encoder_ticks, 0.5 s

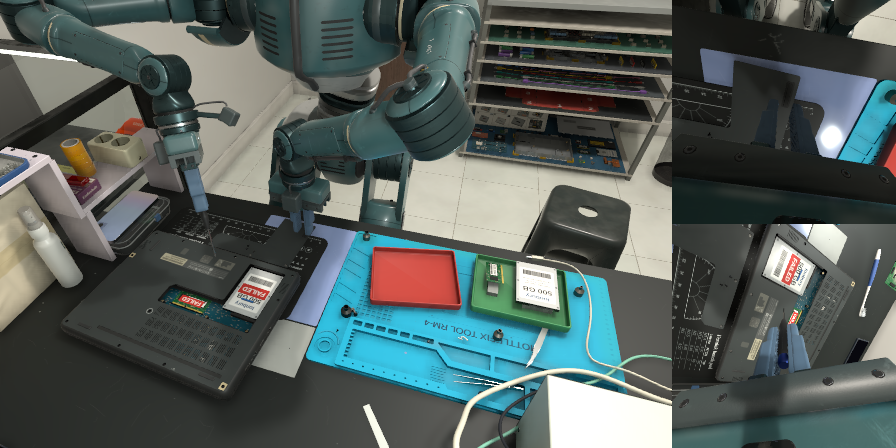R joints 95 48 -106 133 -115 63 -36, 381 -100 173, 32 26 -91, 72 56 41, 10. L joints 87 10 -123 122 -113 63 -63, 243 18 31, -1 -2 -100, 4 100 -2, 16. Torso joints 413. Base. Camera 824 326 625, -69 -28 -67, -35 94 -3
3130,2590,845,3562,741,2767,1639,10,3033,2157,645,3438,764,2763,1330,16,413,0,0,2048

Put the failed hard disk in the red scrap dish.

3115,2588,838,3557,719,2761,1644,0,3088,2243,703,3283,937,2762,1219,16,413,0,0,2048
